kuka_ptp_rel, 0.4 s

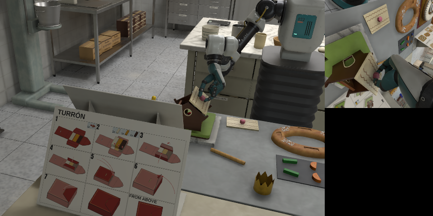R joints 22 29 111 37 -99 -99, 517 -371 165, 62 -44 -65, 0 82 -57, 7, tips 14 31 124, 16 61 125, 6 45 63, -10 43 56, -22 42 51. Torso joints 429. Base. Camera 1727 -213 730, -86 -23 -46, -29 96 5

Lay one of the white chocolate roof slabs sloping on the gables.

PTP_REL {A1 -0.81, A2 0.02, A3 -0.70, A4 0.25, A5 1.58, A6 0.71}
GRIP(0.0)
SET_thumb({thumb_x 1.3, thumb_y -0.3, thumb_z -0.2})
